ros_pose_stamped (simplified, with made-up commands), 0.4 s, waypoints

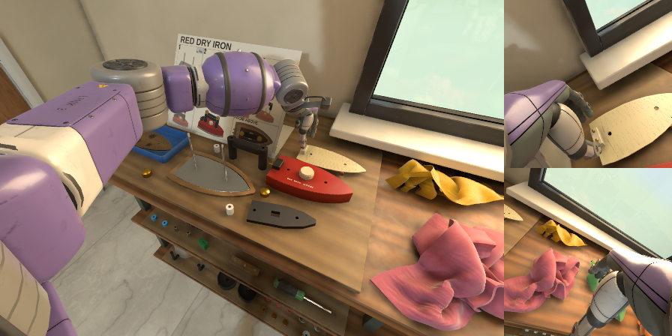R 462 -202 218, 0 0 -100, 100 0 0, 96, tips 15 -12 123, 21 106 124, 4 106 125, -13 107 122. L 681 285 78, 3 -12 -99, -97 -23 0, 42, tips 15 -19 124, 24 -75 126, 6 -75 125, -10 -40 66. Base. Head 41 43. Camera 175 54 458, 55 48 -68, 65 -76 0
right_pose: {position: {x: 0.4620, y: -0.2022, z: 0.2177}, orientation: {x: -0.707, y: -0.707, z: 0.000, w: 0.000}}
right_gripper: {position: 0.0960}
right_thumb: {thumb_x: 0.0150, thumb_y: -0.0120, thumb_z: 0.1231}
right_index: {index_x: 0.0211, index_y: 0.1057, index_z: 0.1242}
right_middle: {middle_x: 0.0040, middle_y: 0.1063, middle_z: 0.1253}
right_ring: {ring_x: -0.0125, ring_y: 0.1067, ring_z: 0.1216}
left_pose: {position: {x: 0.6814, y: 0.2847, z: 0.0776}, orientation: {x: 0.781, y: -0.621, z: 0.049, w: 0.039}}
left_gripper: {position: 0.0416}
left_thumb: {thumb_x: 0.0148, thumb_y: -0.0185, thumb_z: 0.1245}
left_index: {index_x: 0.0236, index_y: -0.0754, index_z: 0.1256}
left_middle: {middle_x: 0.0060, middle_y: -0.0749, middle_z: 0.1252}
left_ring: {ring_x: -0.0100, ring_y: -0.0402, ring_z: 0.0657}
base: {forward: 0.0000, left: 0.0000, turn_left: 0.000}
head: {pan: 0.713, tilt: 0.751}

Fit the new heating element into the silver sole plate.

right_pose: {position: {x: 0.4621, y: -0.2023, z: 0.2178}, orientation: {x: -0.707, y: -0.707, z: 0.000, w: 0.000}}
left_pose: {position: {x: 0.6813, y: 0.2863, z: 0.0620}, orientation: {x: 0.781, y: -0.621, z: 0.049, w: 0.039}}
left_gripper: {position: 0.0415}
left_thumb: {thumb_x: 0.0148, thumb_y: -0.0200, thumb_z: 0.1245}
left_index: {index_x: 0.0236, index_y: -0.0739, index_z: 0.1256}
left_middle: {middle_x: 0.0060, middle_y: -0.0734, middle_z: 0.1252}
head: {pan: 0.712, tilt: 0.751}
